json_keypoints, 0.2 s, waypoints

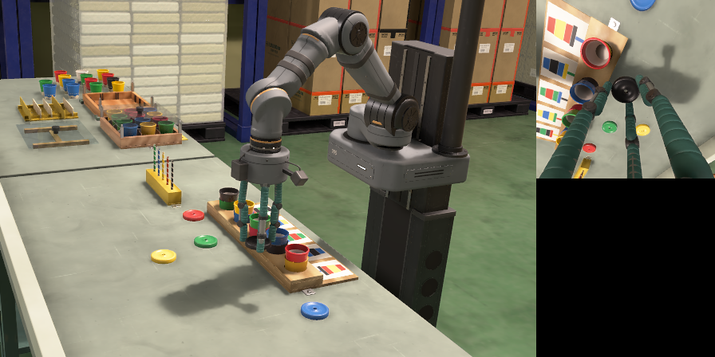R 511 256 94, 2 1 -100, 34 94 1, 54. Base. Camera 1111 1427 706, -44 -83 -34, -89 44 6
{"arm": {"points": [509.4, 255.1, 214.3, 498.7, 221.3, 93.9, 523.8, 290.9, 94.8]}, "base": [0.0, 0.0, 0.000]}

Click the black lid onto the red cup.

{"arm": {"points": [464.1, 275.2, 224.3, 453.8, 245.0, 104.2, 475.8, 306.1, 104.5]}, "base": [0.0, 0.2, 0.000]}
